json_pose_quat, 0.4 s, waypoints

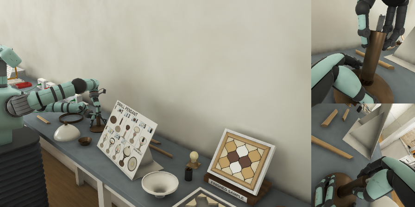R 540 -213 108, 0 0 -100, -44 -90 0, 19, tips 12 23 104, 19 54 105, 4 56 105. L 537 -211 27, -38 -76 -53, -86 50 -10, 81, tips 12 12 103, 18 -89 104, 3 -91 105. Base. Camera -414 -1763 845, 65 68 -35, 72 -69 0
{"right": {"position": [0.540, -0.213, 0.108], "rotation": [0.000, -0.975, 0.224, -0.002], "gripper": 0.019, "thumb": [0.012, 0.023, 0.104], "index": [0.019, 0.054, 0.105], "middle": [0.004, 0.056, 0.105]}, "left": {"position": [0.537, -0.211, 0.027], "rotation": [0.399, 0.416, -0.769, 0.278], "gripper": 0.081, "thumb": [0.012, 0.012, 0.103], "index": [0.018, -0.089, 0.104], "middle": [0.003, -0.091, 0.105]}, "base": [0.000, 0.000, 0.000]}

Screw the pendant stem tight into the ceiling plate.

{"right": {"position": [0.540, -0.214, 0.107], "rotation": [-0.002, -0.778, 0.628, -0.001], "gripper": 0.004, "thumb": [0.016, 0.046, 0.096], "index": [0.017, 0.040, 0.100], "middle": [0.003, 0.049, 0.102]}, "left": {"position": [0.537, -0.211, 0.021], "rotation": [0.400, 0.419, -0.768, 0.274], "gripper": 0.075, "thumb": [0.003, 0.002, 0.105], "index": [0.018, -0.089, 0.105], "middle": [-0.001, -0.081, 0.106]}}
